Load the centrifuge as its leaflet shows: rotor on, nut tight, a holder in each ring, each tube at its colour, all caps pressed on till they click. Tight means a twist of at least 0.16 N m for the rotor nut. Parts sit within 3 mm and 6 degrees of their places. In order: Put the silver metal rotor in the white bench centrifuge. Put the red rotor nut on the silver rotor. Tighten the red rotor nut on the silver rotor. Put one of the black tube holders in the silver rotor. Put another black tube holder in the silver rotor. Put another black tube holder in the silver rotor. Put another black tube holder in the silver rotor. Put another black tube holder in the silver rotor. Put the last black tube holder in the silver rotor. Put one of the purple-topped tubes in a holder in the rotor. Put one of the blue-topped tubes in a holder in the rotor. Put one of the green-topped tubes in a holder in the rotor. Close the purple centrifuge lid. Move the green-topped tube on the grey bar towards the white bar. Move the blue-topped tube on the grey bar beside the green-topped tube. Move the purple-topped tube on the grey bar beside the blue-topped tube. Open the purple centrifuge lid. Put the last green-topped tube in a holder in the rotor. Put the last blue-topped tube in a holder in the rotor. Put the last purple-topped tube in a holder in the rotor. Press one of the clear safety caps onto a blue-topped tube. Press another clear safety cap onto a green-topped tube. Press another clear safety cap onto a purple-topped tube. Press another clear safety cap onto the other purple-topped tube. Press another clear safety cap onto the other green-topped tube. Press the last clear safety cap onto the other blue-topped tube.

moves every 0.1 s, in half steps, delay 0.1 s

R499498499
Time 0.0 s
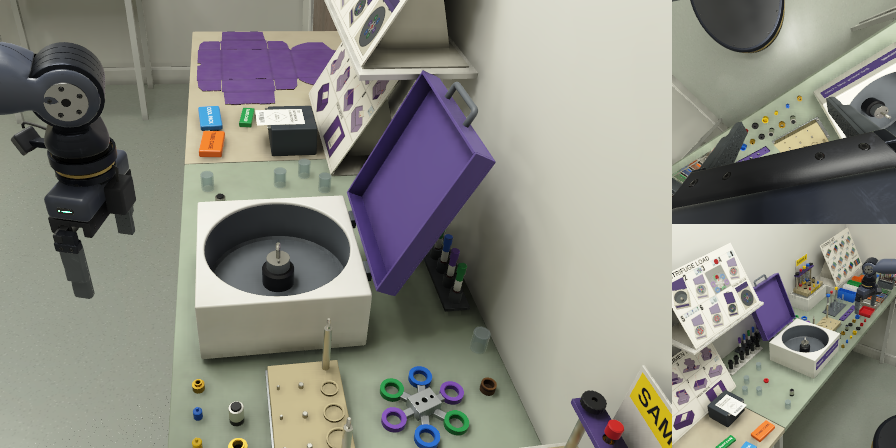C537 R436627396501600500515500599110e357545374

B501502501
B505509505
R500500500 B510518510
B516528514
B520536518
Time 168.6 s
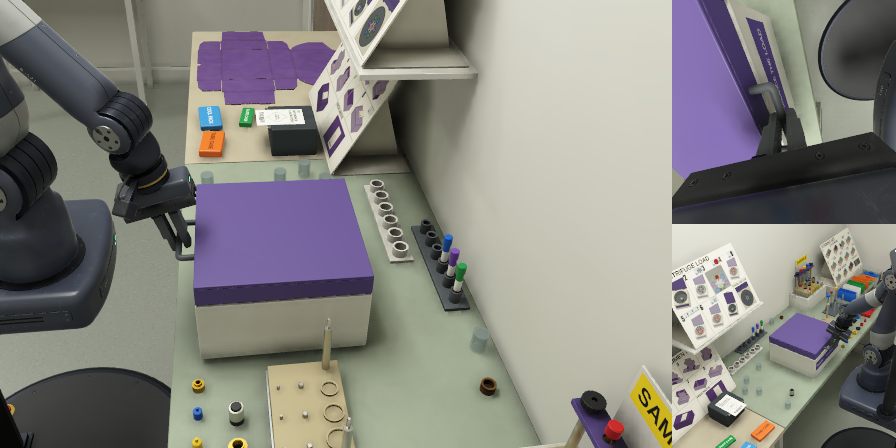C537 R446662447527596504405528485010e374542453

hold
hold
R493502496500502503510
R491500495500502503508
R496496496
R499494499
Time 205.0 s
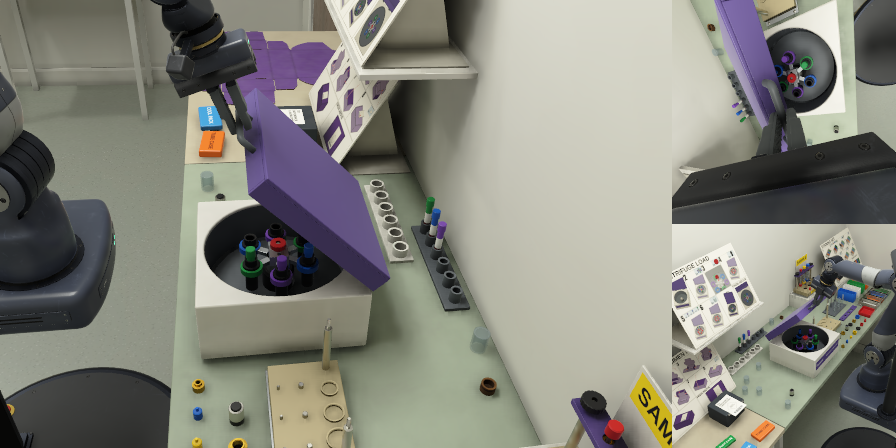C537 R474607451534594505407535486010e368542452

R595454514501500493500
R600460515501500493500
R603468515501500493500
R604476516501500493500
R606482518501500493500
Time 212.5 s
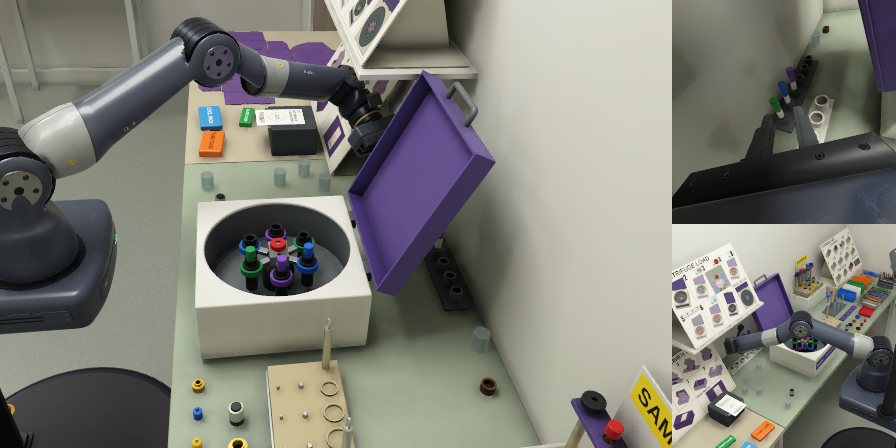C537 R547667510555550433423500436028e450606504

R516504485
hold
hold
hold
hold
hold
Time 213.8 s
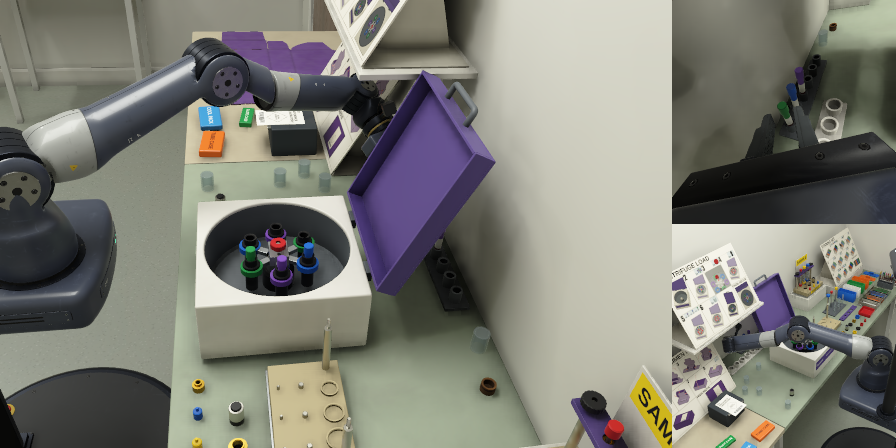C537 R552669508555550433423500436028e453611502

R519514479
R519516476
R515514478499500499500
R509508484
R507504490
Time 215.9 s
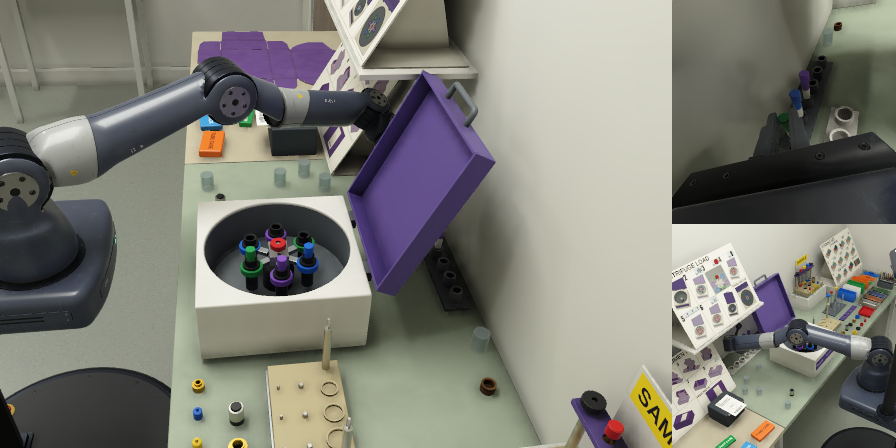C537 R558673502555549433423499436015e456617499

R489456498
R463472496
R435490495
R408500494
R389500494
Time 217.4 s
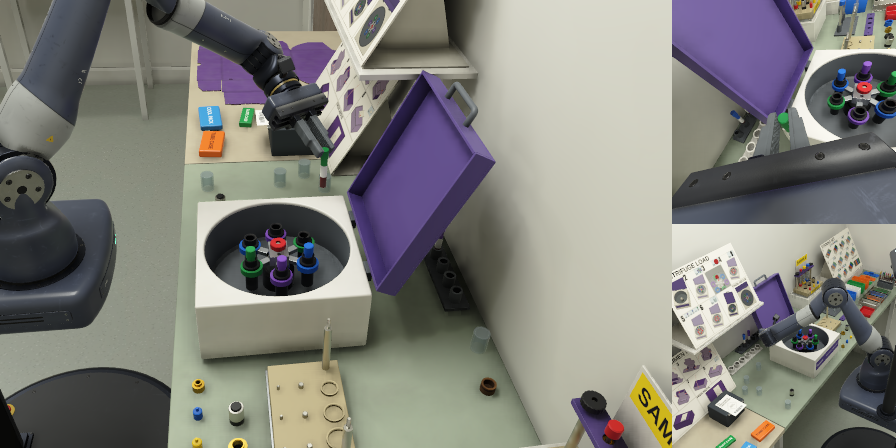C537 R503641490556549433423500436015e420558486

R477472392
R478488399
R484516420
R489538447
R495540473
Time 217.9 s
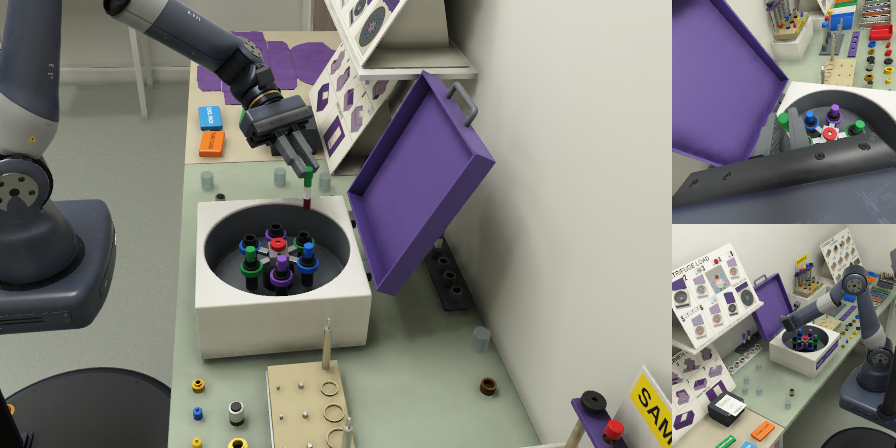C537 R496637463556549433423500436015e411549471

R497530492
R499516499
hold
hold
hold
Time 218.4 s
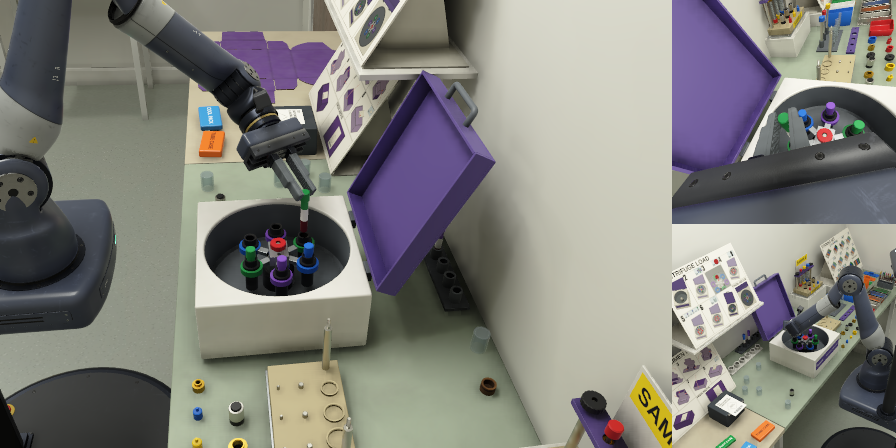C537 R496643460555549433423500437015e415551472

hold
hold
R500500500
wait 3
R500504500
R503508500
R501512499
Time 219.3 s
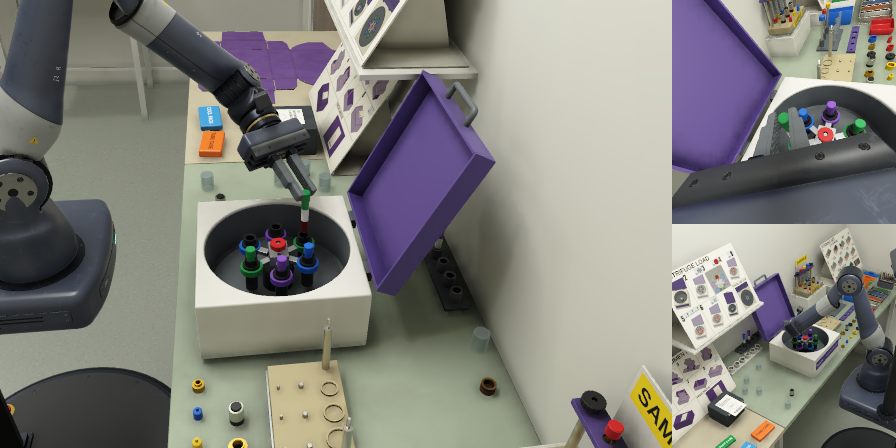C537 R496644460555549433423500437015e415551472

R499512499
R499512499
R499512499
hold
hold
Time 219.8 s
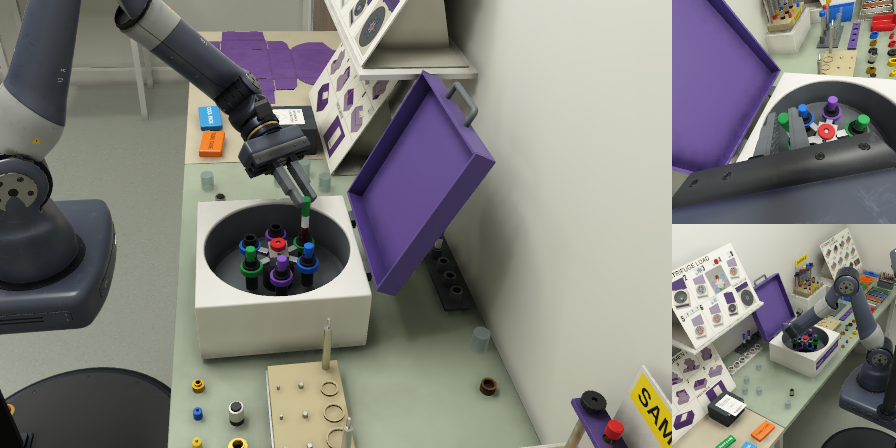C537 R496648460555549433423500437015e417552473

hold
hold
R499514499
R499530499
R499536499
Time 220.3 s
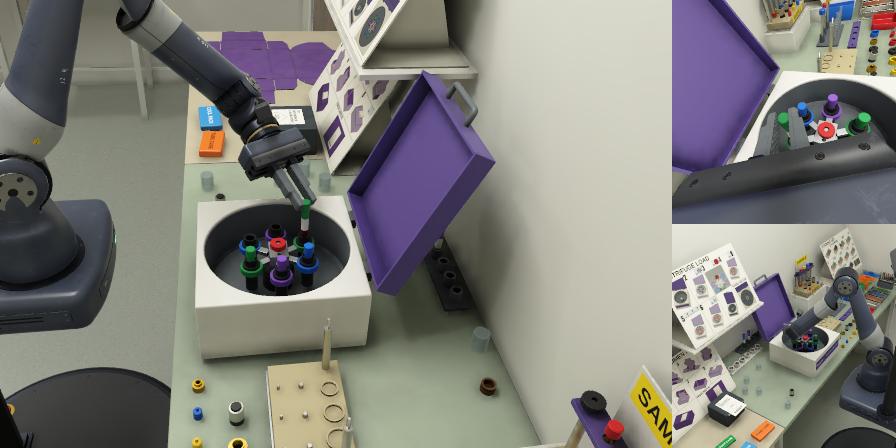C537 R496650460555549433423500437015e418553474

R499534499
R499534499
R499534499
R499526499
R499516499
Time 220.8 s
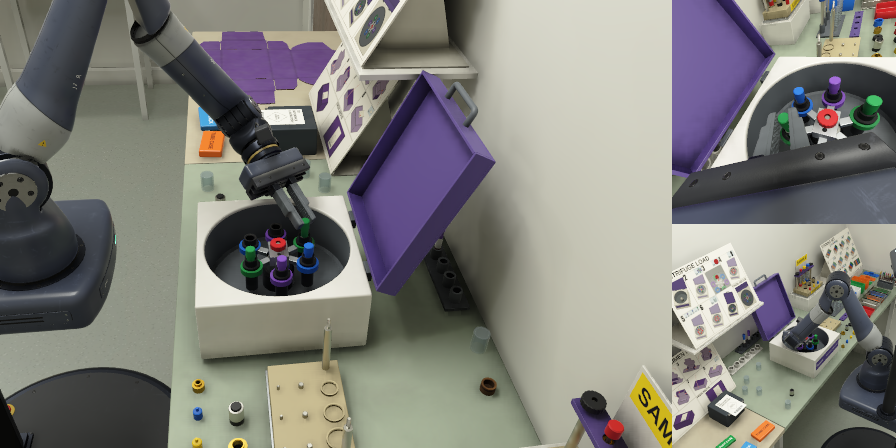C537 R496660460555549433423500437015e425558478

R499510499
R499504499500500500510
R499500499500500500508
hold
R500500497
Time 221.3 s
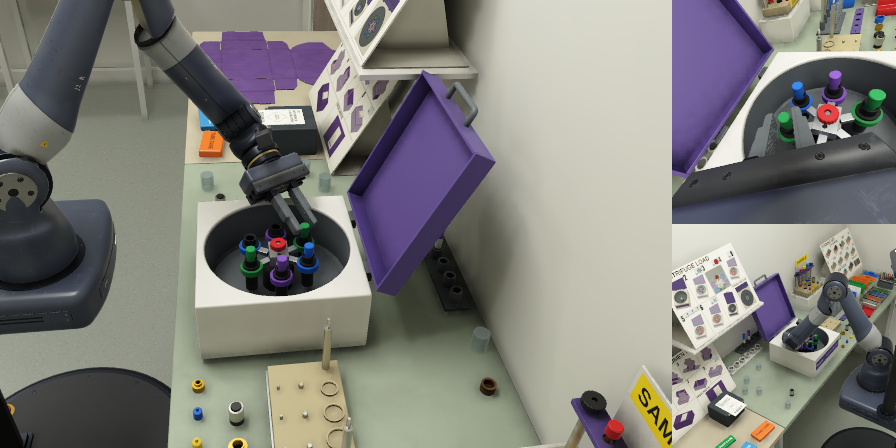C537 R496661460555549433423500436023e427559479

hold
hold
hold
hold
hold
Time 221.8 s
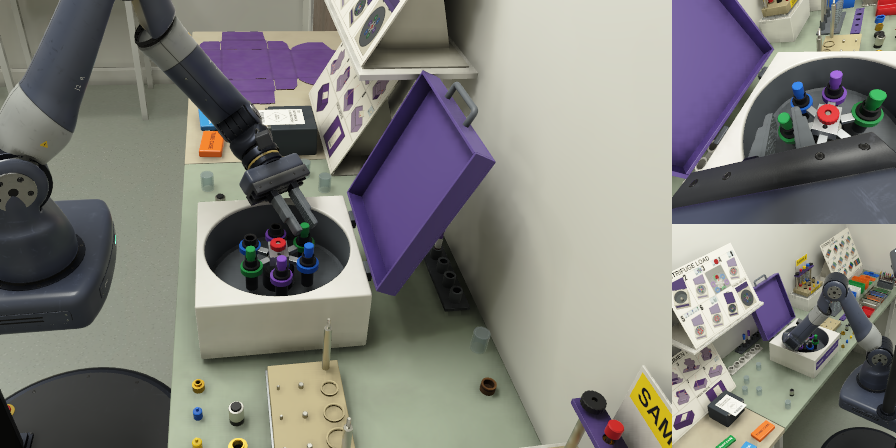C537 R496662460555549433423500436023e427559479

hold
hold
hold
hold
R492492509
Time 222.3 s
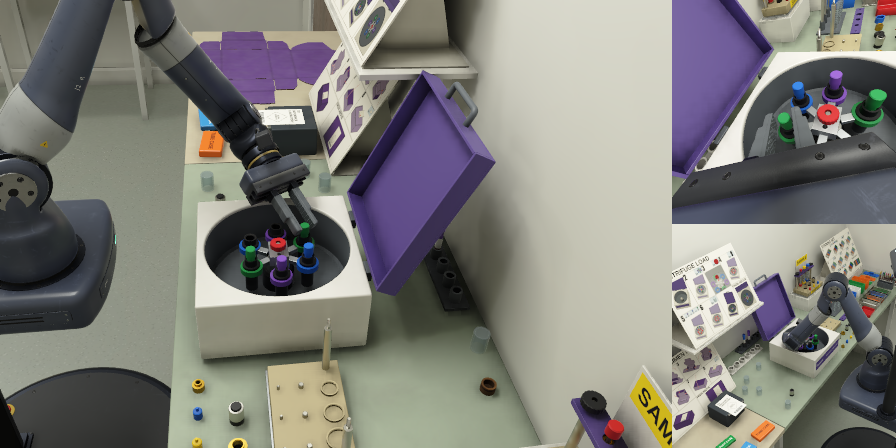C537 R496662460555549433423500436023e427559479

R481482524500500500505
R470468545
R466458567
R481458583
R504464590499500499500
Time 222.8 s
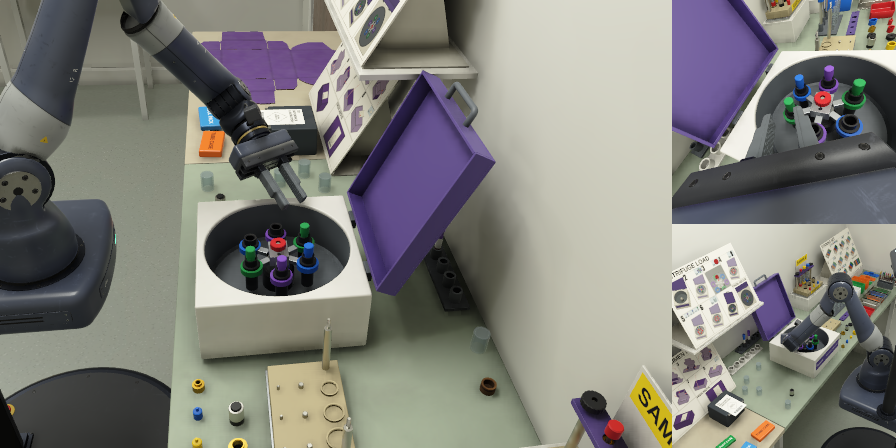C537 R490654472555549433423500436028e420556481

R537480588
R566494582
R587508568
R597516556
R601522546
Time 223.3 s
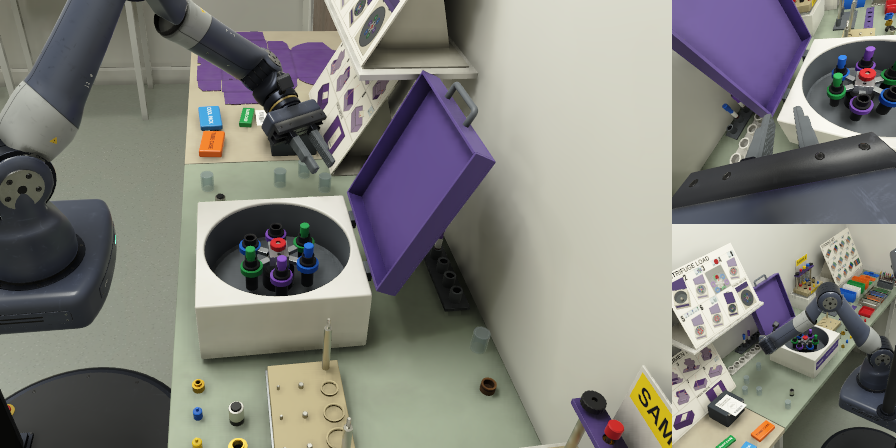C537 R506652495555548432423499437028e425564492

R604524541500500497500
R606528535
R609532526
R609536511499498499500
R607540495
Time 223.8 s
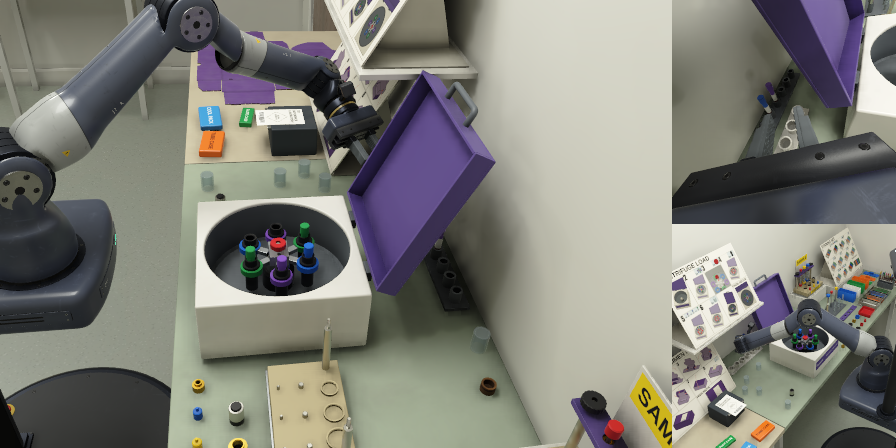C537 R534660505555548432422500437028e442586500

R591540480
R569534468
R545524468500498497500
R524514476
R509506487
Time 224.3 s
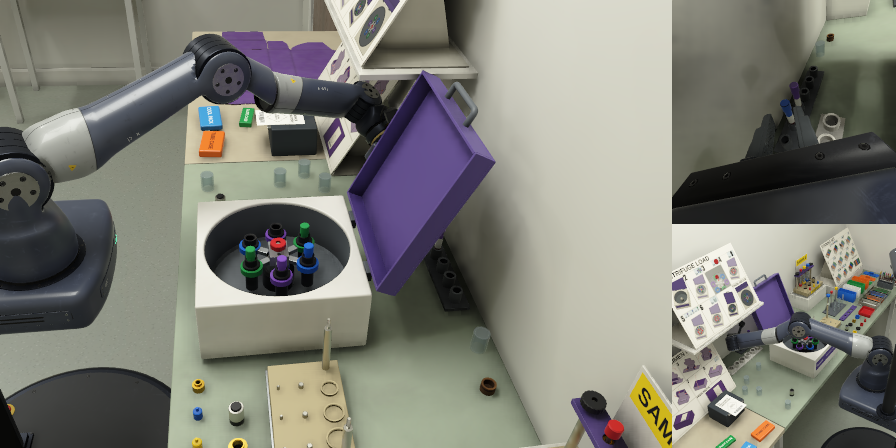C537 R554669499556547431422500437028e454608499

hold
hold
hold
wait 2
R500500494
R502502489
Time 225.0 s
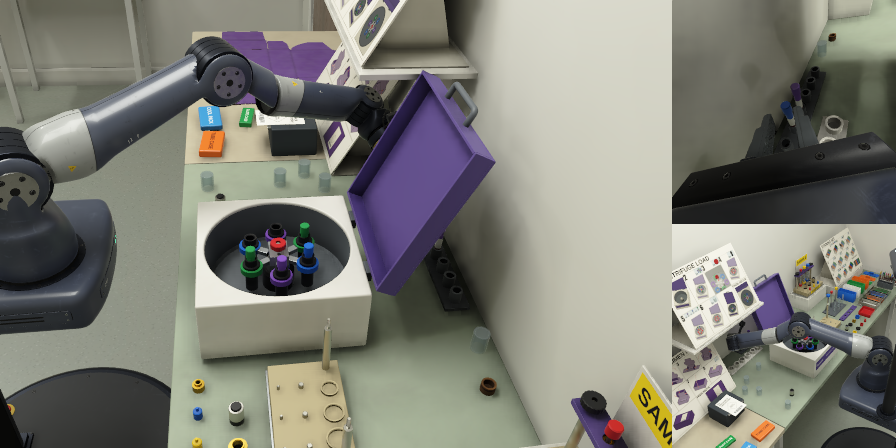C537 R555670499556547432423500436028e455608498

R508508480
R512512475
R514514475
R515512478
R509508484
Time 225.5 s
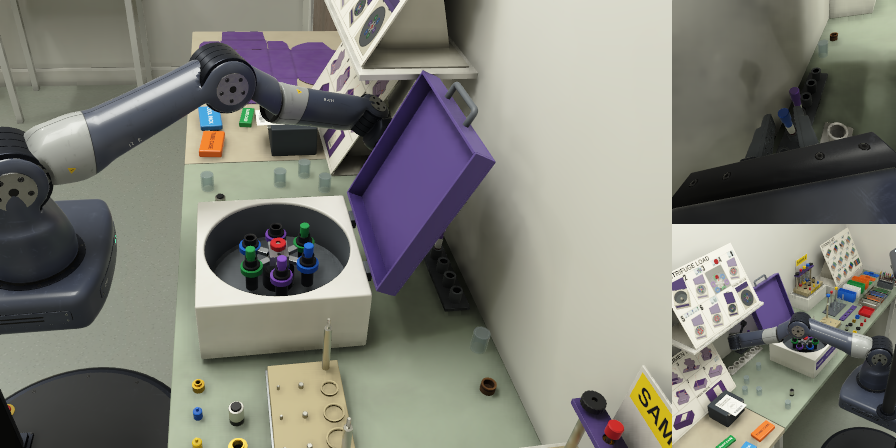C537 R558673493556547432423500437028e457610496

R507502490
R503500494
hold
hold
hold
hold
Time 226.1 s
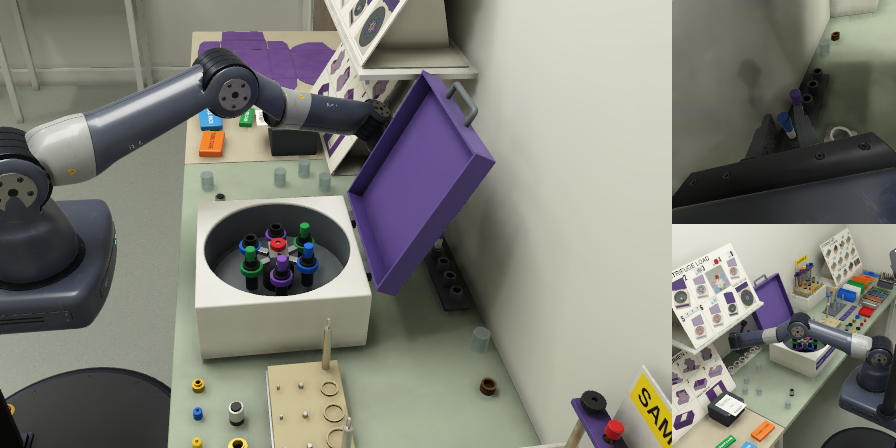C537 R559674492556547432423500437028e458612495

hold
R497496497
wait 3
R499498499500500500482
hold
hold
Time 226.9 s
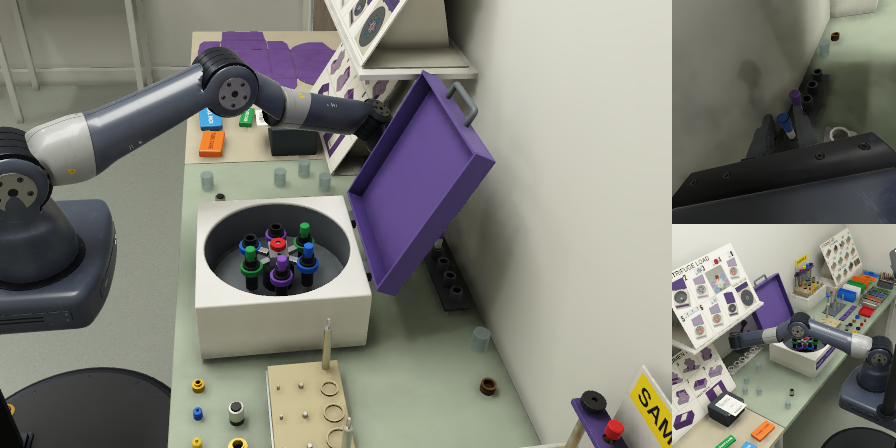C537 R559674492556547432423500437022e458611495

hold
hold
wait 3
R500484497
R497468497
R494456497
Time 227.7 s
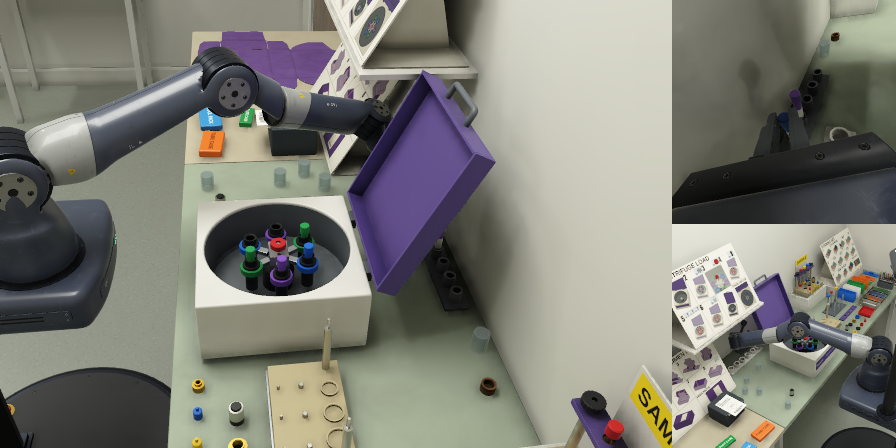C537 R559673492556547432423500436015e458611495

R487458502
R464470510
R434486521
R408492530
R395494535
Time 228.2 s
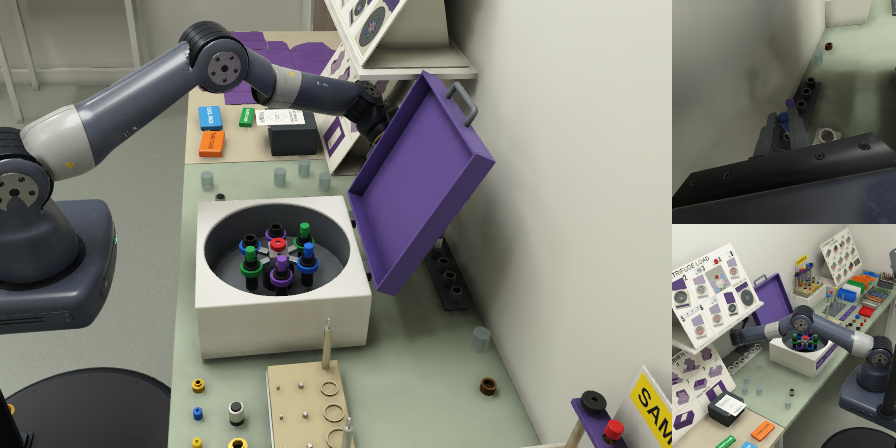C537 R551665495556547432423500436015e453599496

R387494538
R385492534
R385484525
R385476514
R391466495
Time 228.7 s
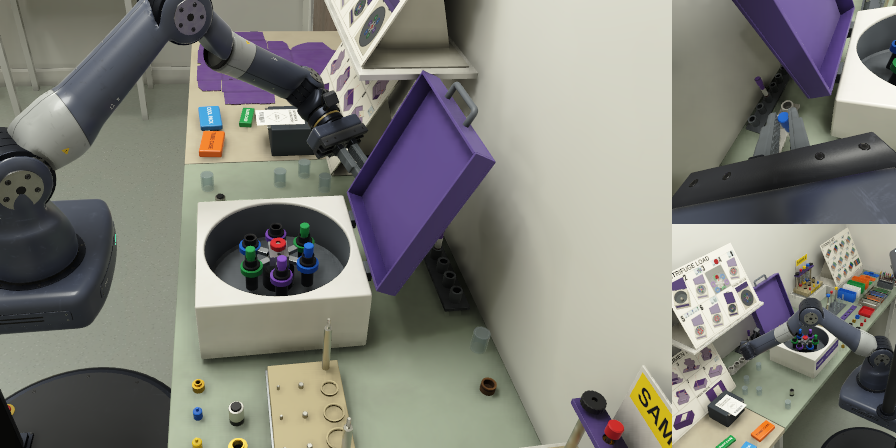C537 R521662504557547432423500436015e437582501

R394454477
R405444459
R415436444
R426434433500502500500
R431434424
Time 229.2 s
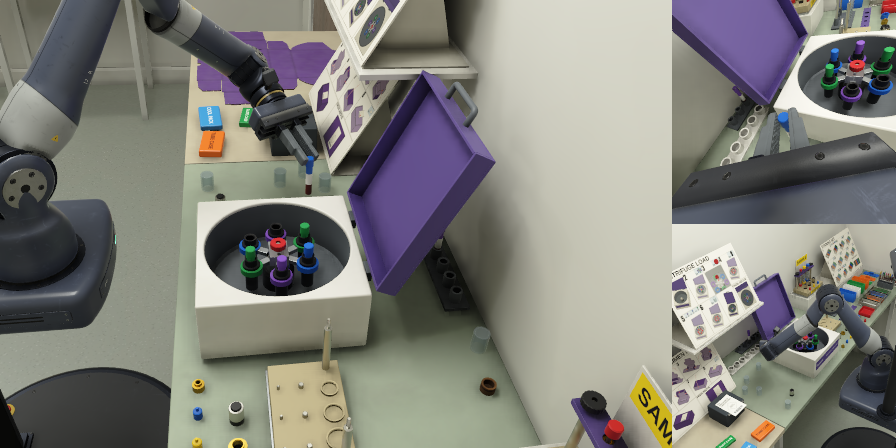C537 R494650498557547432423500436015e420562494

R437442415
R441452408
R449476402
R460502401
R473522411
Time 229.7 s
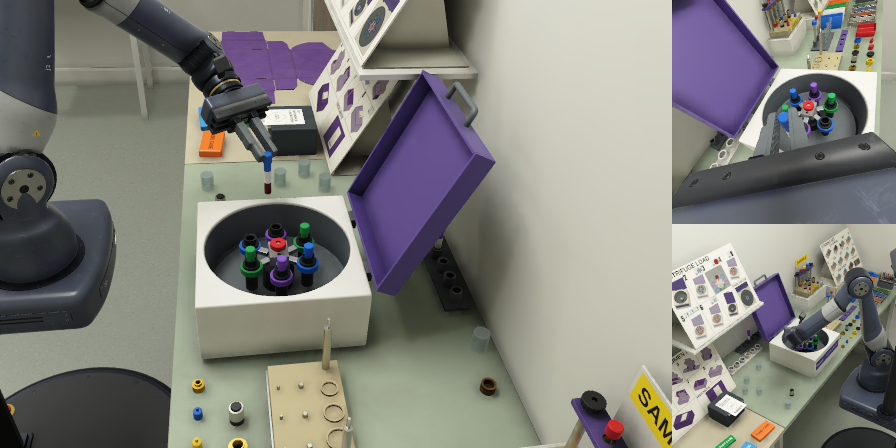C537 R477637474557547432423500436015e403547474

R481530423
R488528448
R494520471
R498510487
R498502496
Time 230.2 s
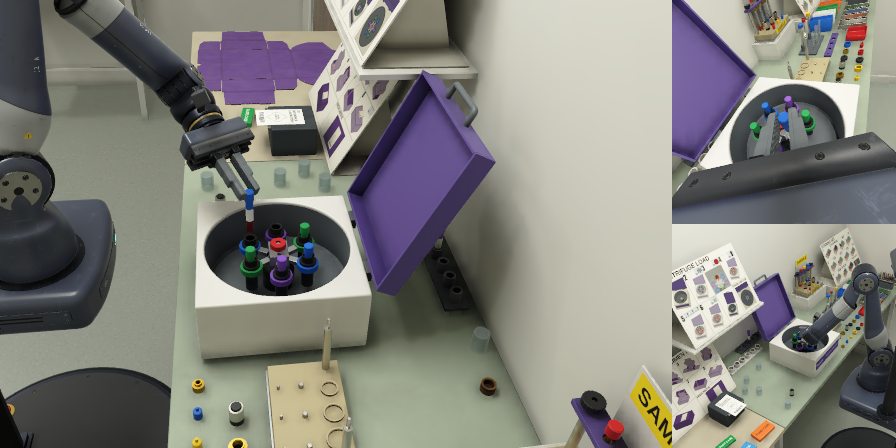C537 R473643457556547432423500437015e402546468

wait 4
R501500499
hold
R501500499
hold
hold
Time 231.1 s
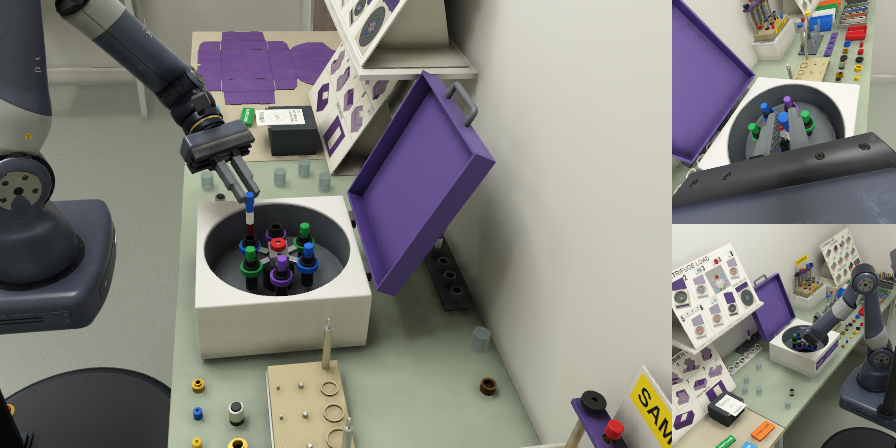C537 R473644457556547432423500437015e402546468

R500504500
R500506503
R500510503
R499512499
R499512499
R499512499
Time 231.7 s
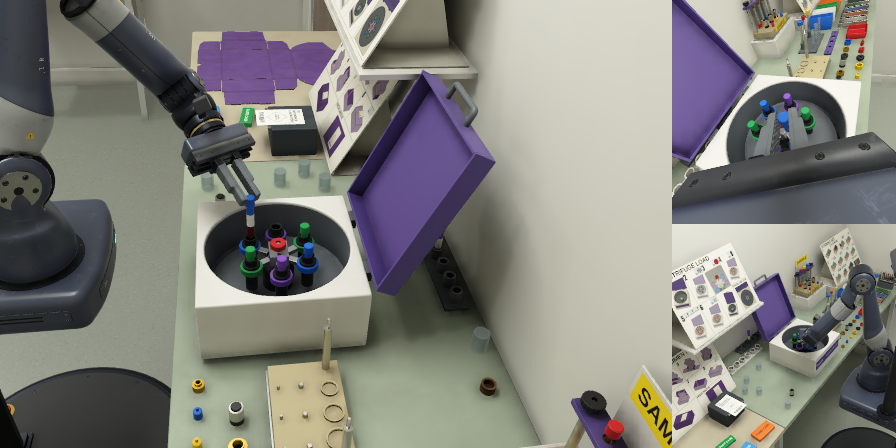C537 R473646457556547432423500437015e404547470

hold
hold
hold
hold
R500514497
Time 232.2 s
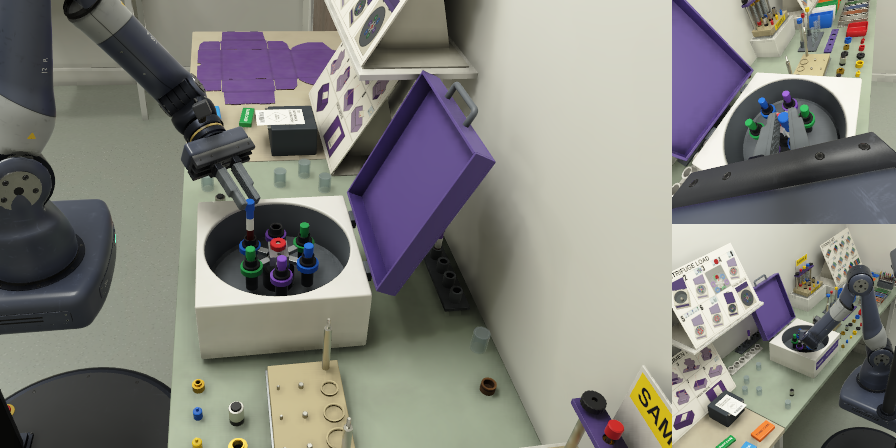C537 R473647457556547432423500437015e405547471

R499530499
R499536499
R499534499
R499536499
R499534499
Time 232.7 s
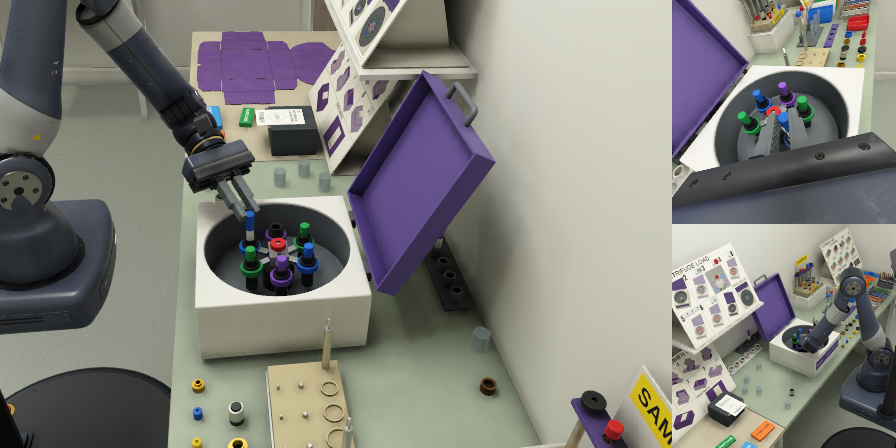C537 R473655457556547431423500437015e411550476

R499526499
R499516499
R499510499
R499504499500500500510
R500500497500500500508
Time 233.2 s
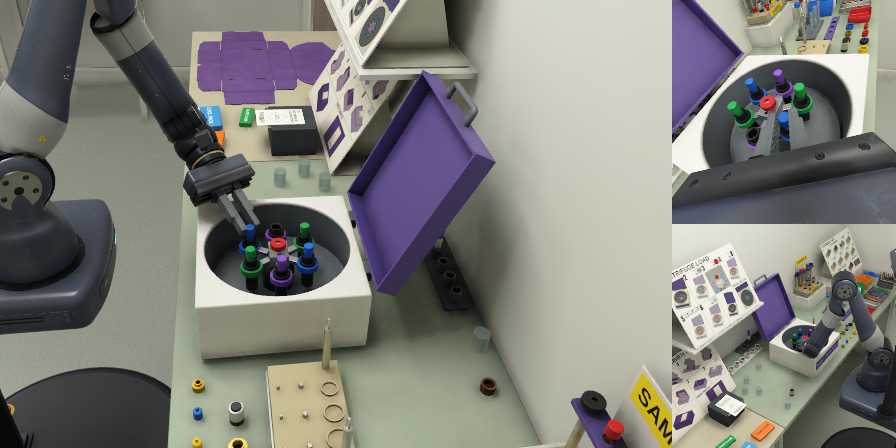C537 R472661457556547432423500437015e416554480

R500500497
hold
hold
hold
hold
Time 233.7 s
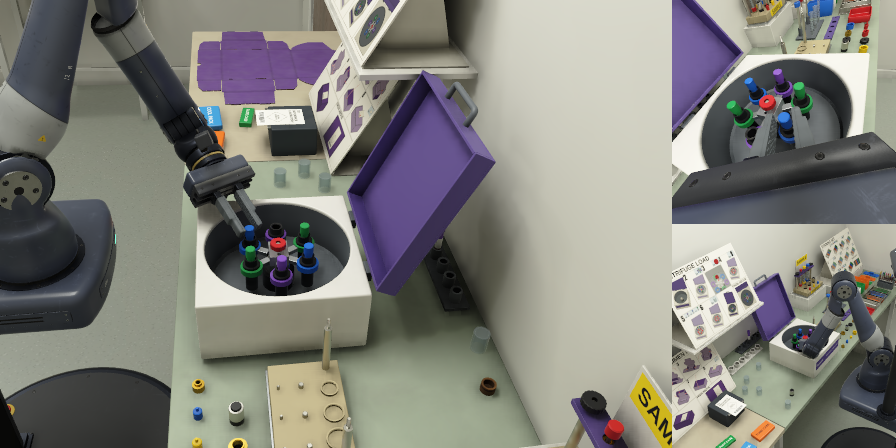C537 R472661457556547432423500437023e417554480

R492492509
R488486525500500500506
R502480548
R523478570499502499500
R550484578497504497500
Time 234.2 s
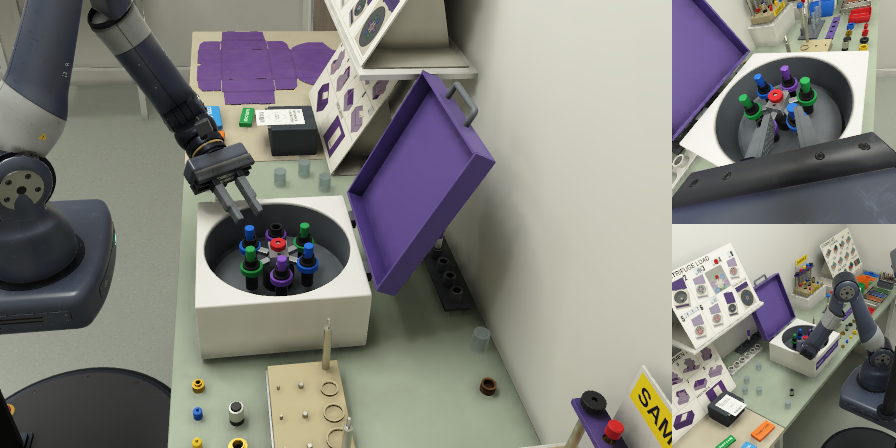C537 R472658465556546431423500437029e414553482

R573492577497504497500
R585498573497504497500
R589502568497504497500
R595504565496504496500
R596504564496502496500
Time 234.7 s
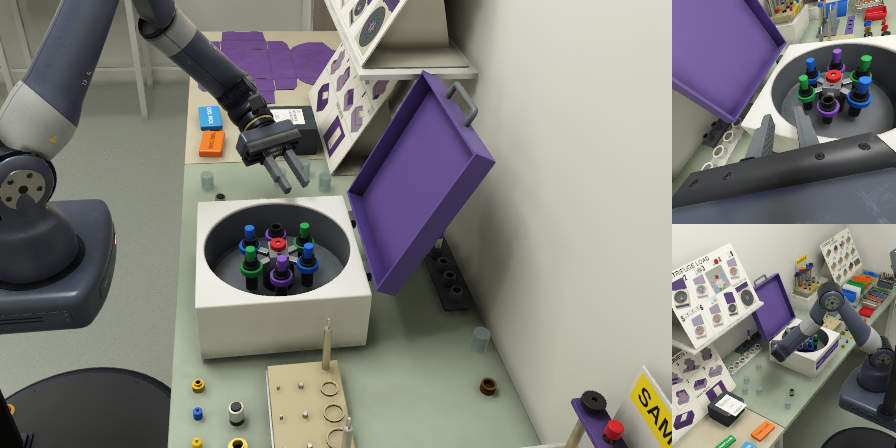C537 R494657486554543427420500440029e423563492

R595504562496502496500
R595506559497504494500
R599508552497504494500
R605512542497502497500
R609518523497502497500
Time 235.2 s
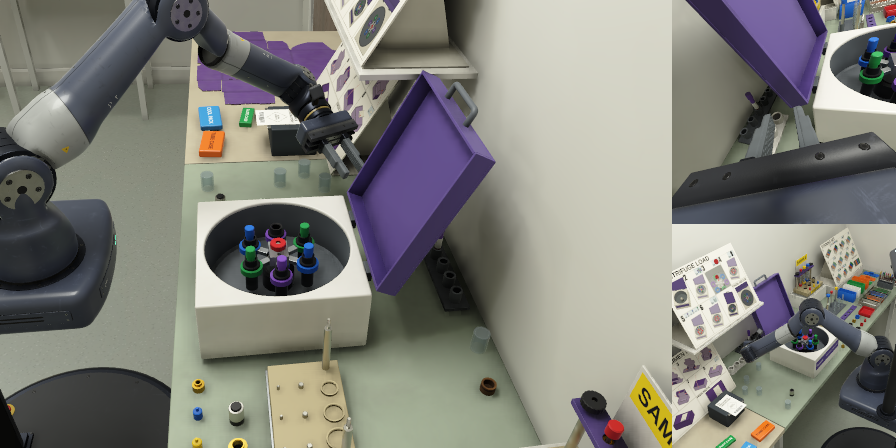C537 R521659502552538423417500444029e437583502

R608524504496502496500
R605528477496502496500
R597532453496502496500
R578532441
R555526442499500499500
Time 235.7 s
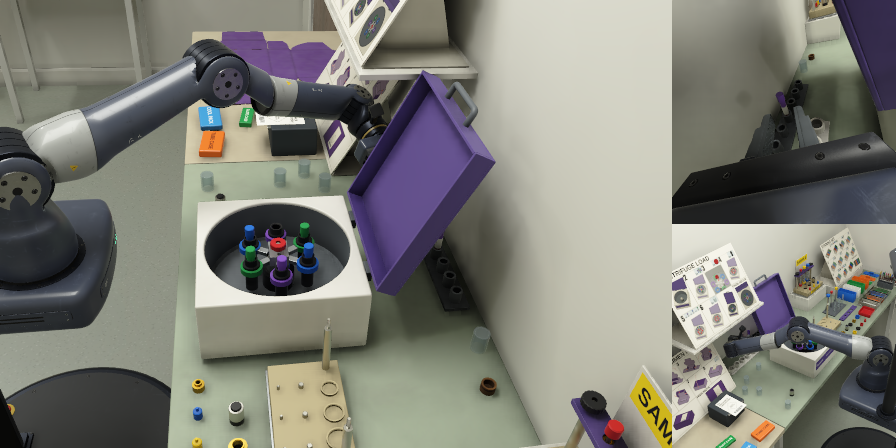C537 R549667498550535420415500447029e453611503

R535518453
R518510471500500497500
R508502485
R503500494
hold
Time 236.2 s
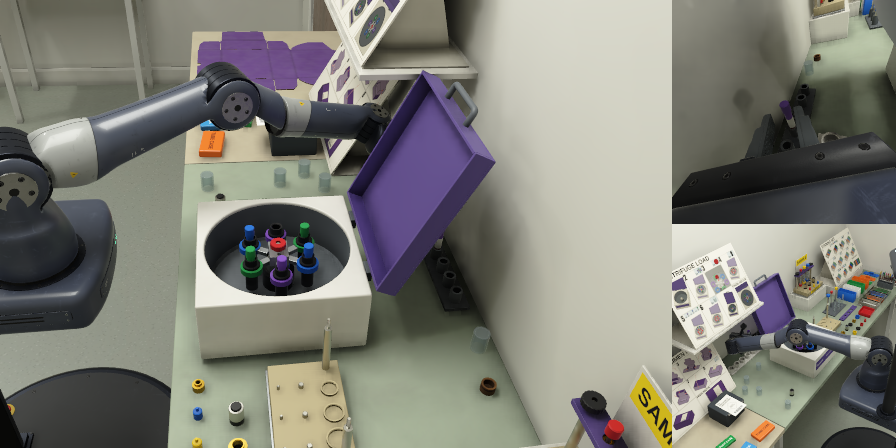C537 R556671490550534420415500447029e458619498

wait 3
R497498497
hold
R497496497
hold
hold
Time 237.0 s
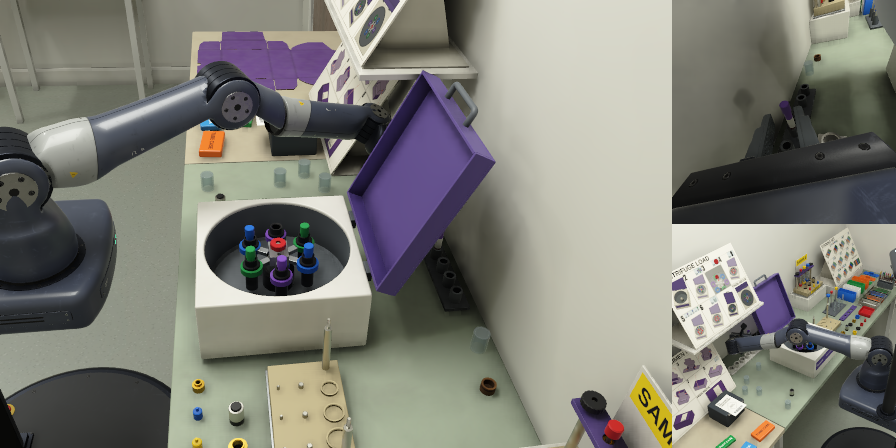C537 R556671490550534420415500447029e458619498

hold
R501502493
R504504487
R510506477499500501500
R514508470
R516510468
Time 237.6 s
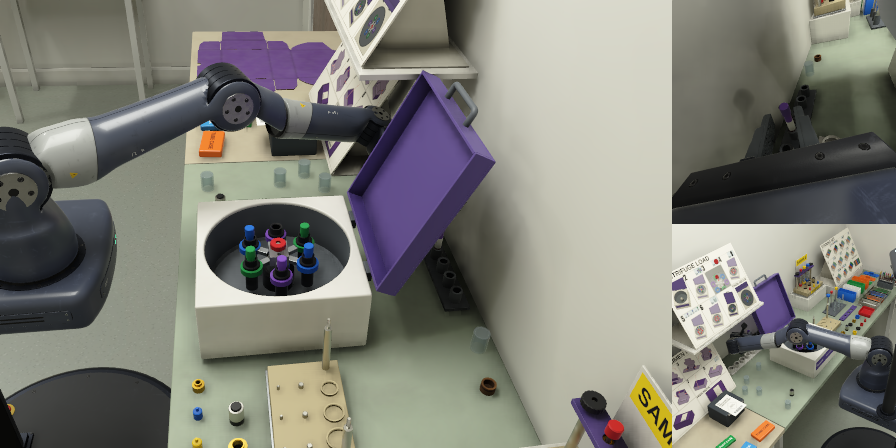C537 R557672487550533420415500447029e459620496

R516508471
R510506480
R506504487
hold
hold
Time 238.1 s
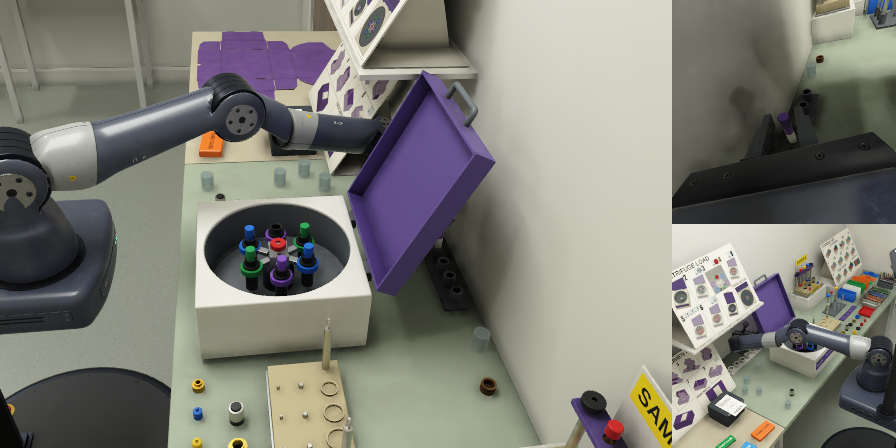C537 R561674481550533420415499447029e461622493

hold
R499498499501500499481
hold
hold
hold
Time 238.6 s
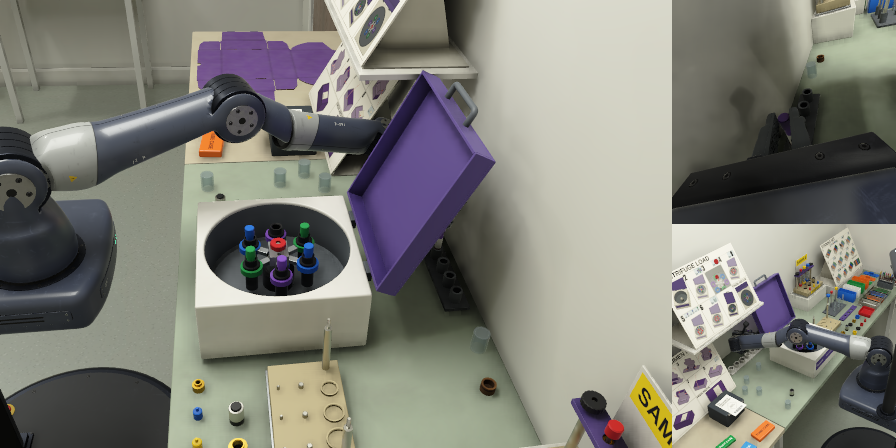C537 R561674481550534420415500447015e461623493

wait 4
R497482497
R497466497
R497454500
R490456505
R473470524
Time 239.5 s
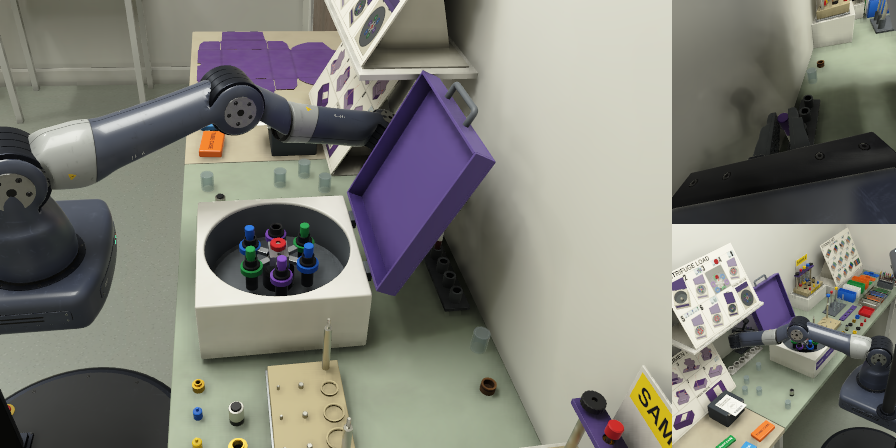C537 R561668481550534420415500447015e460618493

R451488545
R434500564
R421504574500502500500
R409500574500506500500
R402488560500512500500
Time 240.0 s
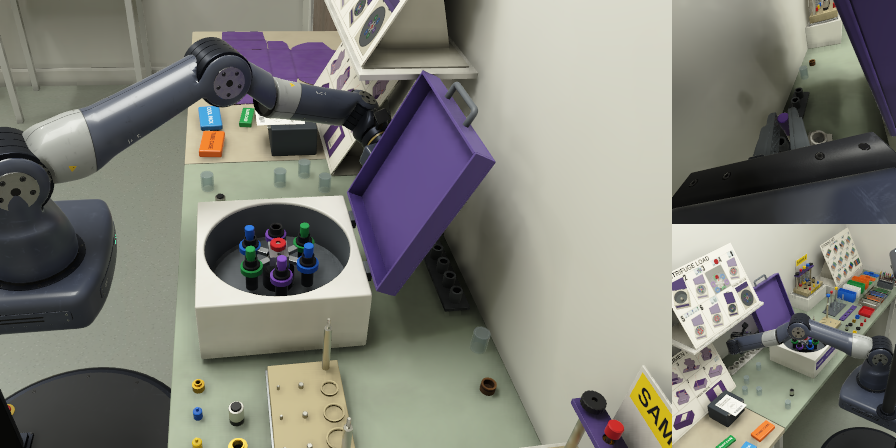C537 R547665495550533420415500447015e453608501

R397468533500516500500
R394450506500518500500
R399436481501520501500
R406428463501520501500
R411426449500522500500
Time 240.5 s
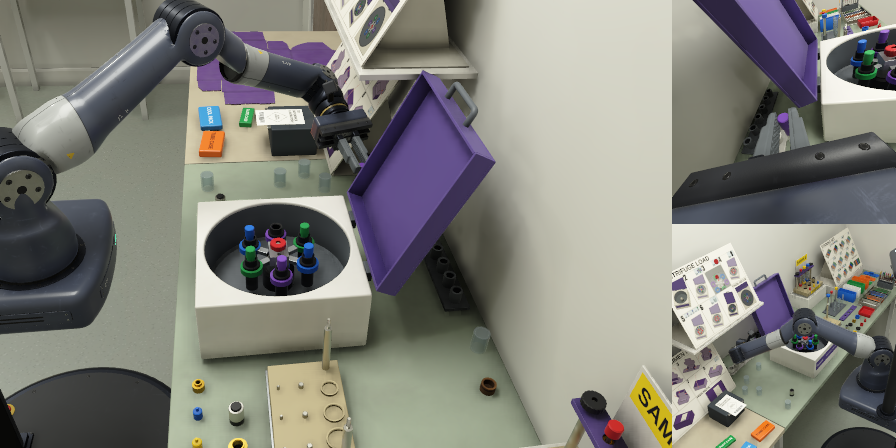C537 R520656503539533414409500459015e442592506

R414428440499522501500
R416438429499522501500
R418450420500520500500
R426474409500518500500
R433496401500516500500
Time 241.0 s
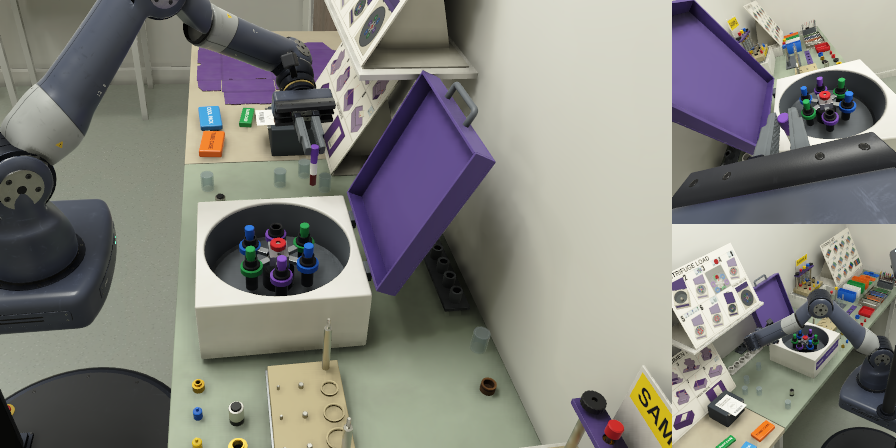C537 R496639487523533408403500476015e430570495

R446512408500514500500
R458520421500510500500
R475522447
R487518472501502501500
R495512487
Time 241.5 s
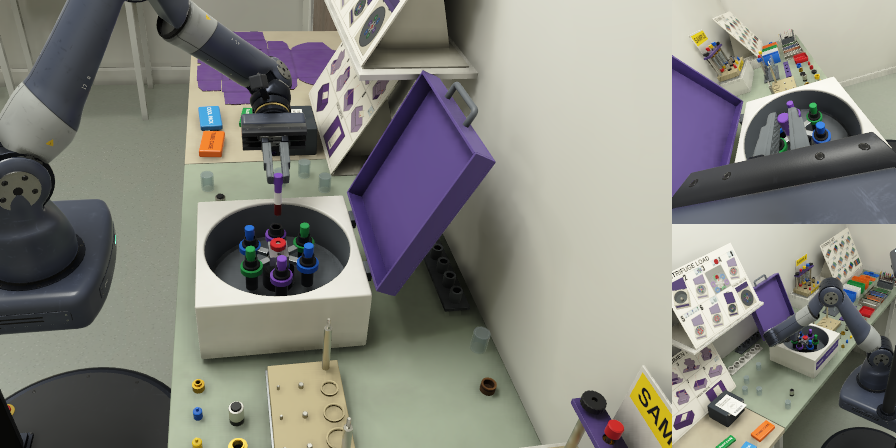C537 R483642466514533407401500485015e427562486

R498504496
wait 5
R500500497
hold
hold
hold
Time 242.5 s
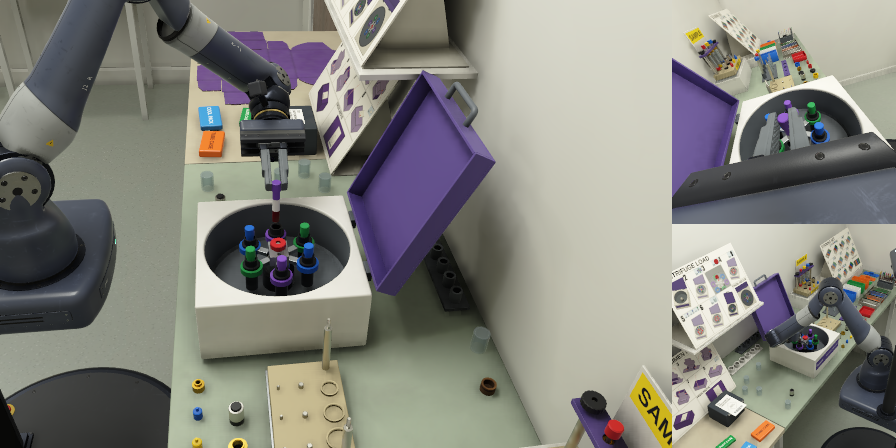C537 R483644465513534407401500486015e427562486

R499502499
R499506499
R500512497
R500514497
R499514499
R497512497
